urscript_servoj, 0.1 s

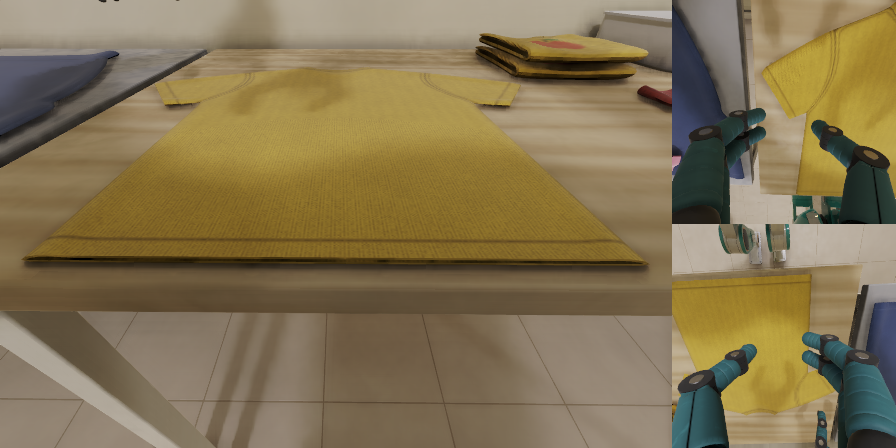R joints 128 25 -65 97 101 -99 12, 372 105 950, 0 0 -100, 0 100 0, 50, tips 0 -39 146, 12 28 147, -12 28 147. L joints 111 66 -69 88 -84 95 -42, 572 217 897, 0 0 -100, -1 -100 0, 50, tips 0 40 146, 12 -28 147, -12 -28 147. Torso joints 365. Base. Head 0 40. Camera 178 0 896, 76 0 -64, 0 -100 0
servoj([2.2287, 0.4324, -1.1409, 1.7006, 1.7687, -1.7291, 0.2177]) # right
rq_move(154) # right
set_thumb([0.000, -0.039, 0.146]) # right
set_index([0.012, 0.028, 0.147]) # right
set_middle([-0.012, 0.028, 0.147]) # right
servoj([1.9411, 1.1463, -1.2037, 1.5434, -1.4649, 1.6602, -0.7335]) # left
rq_move(153) # left
set_thumb([0.000, 0.040, 0.146]) # left
set_index([0.012, -0.028, 0.147]) # left
set_middle([-0.012, -0.028, 0.147]) # left
set_torso([0.365])
set_base([0.000, 0.000, 0.0000])
set_head([0.0023, 0.6998])

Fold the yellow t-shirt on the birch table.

servoj([2.2169, 0.4071, -1.1533, 1.7206, 1.7520, -1.7095, 0.2533]) # right
rq_move(181) # right
set_thumb([0.000, -0.027, 0.146]) # right
set_index([0.012, 0.025, 0.147]) # right
set_middle([-0.012, 0.025, 0.147]) # right
servoj([1.9292, 1.1319, -1.2090, 1.5341, -1.4782, 1.6446, -0.7339]) # left
rq_move(181) # left
set_thumb([0.000, 0.028, 0.146]) # left
set_index([0.012, -0.025, 0.147]) # left
set_middle([-0.012, -0.025, 0.147]) # left
